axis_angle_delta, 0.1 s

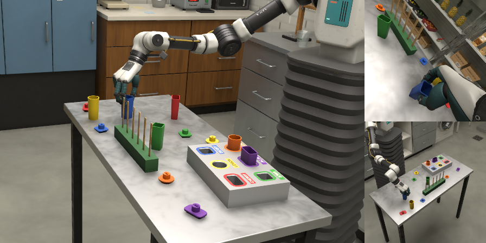R 540 -515 68, 0 0 -100, 99 15 0, 29, tips 15 24 124, 23 68 126, 6 69 125, -10 40 59, -21 40 53. Base. Camera 1623 740 641, -69 -63 -36, -69 72 7

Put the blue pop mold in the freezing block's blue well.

position: 0.1 0.3 1.0; rotation: 0.06 0.06 1.00 1.0; gripper: 1.4; thumb: 0.1 1.7 -0.4; index: -0.1 -0.9 -0.2; middle: 0.0 -0.8 -0.3; ring: 0.0 0.1 -0.2; little: 0.0 0.1 -0.1
base: 0.0 0.0 0.0
